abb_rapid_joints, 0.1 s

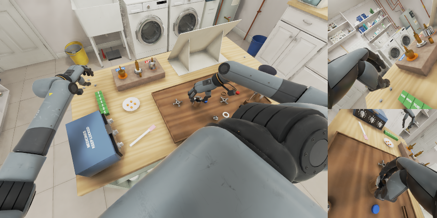R joints -48 62 27 117 100 -55 -57, 318 -472 63, 1 1 -100, 73 69 1, 43, tips 16 17 123, 26 77 125, 6 77 124, -13 41 59. L joints 51 14 -43 65 48 -29 -5, 744 -80 148, 33 -33 -89, -62 63 -47, 32, tips 17 -23 124, 26 -71 125, 6 -71 124, -15 -71 121. Torso joints 772. Base. Head -40 57. Camera 104 -46 634, 42 -36 -83, -65 -76 0
T_ROB_R: MoveAbsJ [-48.5,62.4,27.3,117.2,99.8,-54.7,-57.3], vmax, fine, tool0;
T_ROB_R: g_MoveTo 43.4;
T_ROB_R: Set_thumb [16.5,17.2,123.5];
T_ROB_R: Set_index [26.3,77.0,124.5];
T_ROB_R: Set_middle [5.6,77.1,124.1];
T_ROB_R: Set_ring [-13.3,40.5,58.8];
T_ROB_L: MoveAbsJ [50.7,14.2,-42.5,64.7,48.3,-29.2,-4.9], vmax, fine, tool0;
T_ROB_L: g_MoveTo 31.6;
T_ROB_L: Set_thumb [17.1,-22.7,123.8];
T_ROB_L: Set_index [25.7,-70.8,124.7];
T_ROB_L: Set_middle [5.6,-70.7,124.4];
T_ROB_L: Set_ring [-14.7,-71.1,121.1];
Set_torso [772.2];
Set_base [0.0,0.0,0.0];
Set_head [-40.3,56.6];

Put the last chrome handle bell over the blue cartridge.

T_ROB_R: MoveAbsJ [-46.5,66.4,26.9,119.6,97.9,-53.0,-48.9], vmax, fine, tool0;
T_ROB_R: g_MoveTo 28.8;
T_ROB_R: Set_thumb [19.0,42.4,118.3];
T_ROB_R: Set_index [25.4,63.4,122.3];
T_ROB_R: Set_middle [5.6,64.4,120.9];
T_ROB_R: Set_ring [-13.3,41.3,57.5];
T_ROB_L: MoveAbsJ [50.9,14.2,-42.6,64.3,48.6,-29.1,-5.1], vmax, fine, tool0;
T_ROB_L: g_MoveTo 31.7;
T_ROB_L: Set_thumb [17.2,-22.4,123.9];
T_ROB_L: Set_index [25.5,-70.9,124.7];
T_ROB_L: Set_middle [5.6,-70.1,124.6];
T_ROB_L: Set_ring [-15.1,-71.0,121.2];
